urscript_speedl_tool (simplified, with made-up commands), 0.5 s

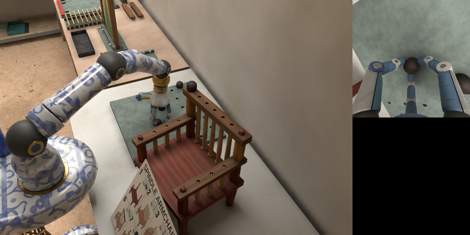R -91 1019 1069, -11 96 -24, 39 27 88, 33, tips 0 -25 147, 21 12 147, -21 12 146. Base. Camera 1064, 0 68 73, 100 1 0

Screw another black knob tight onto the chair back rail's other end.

speedl(in_tool([0.000, -0.004, -0.012, 0.00, 0.00, 0.00]), a=5)
rq_move(229)
set_thumb([0.000, 0.018, -0.005])
set_index([-0.021, -0.013, -0.006])
set_middle([0.016, -0.008, -0.006])
set_base([0.000, 0.000, 0.000])
